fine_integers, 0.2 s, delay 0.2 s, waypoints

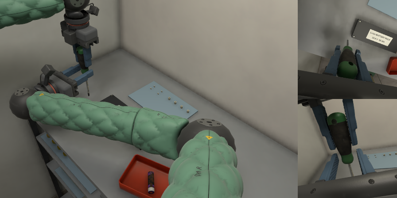R 872 55 189, 87 -49 -1, -49 -87 0, 42. L 877 53 226, 0 0 -100, -49 -87 0, 32. Base. Camera 208 -237 698, 74 8 -67, 14 -99 4
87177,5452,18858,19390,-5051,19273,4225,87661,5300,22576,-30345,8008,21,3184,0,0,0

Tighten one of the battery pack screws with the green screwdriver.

86593,5723,18772,19358,-4961,19335,4553,87661,5332,22575,-30412,8013,-64,30,-2,-1,-2
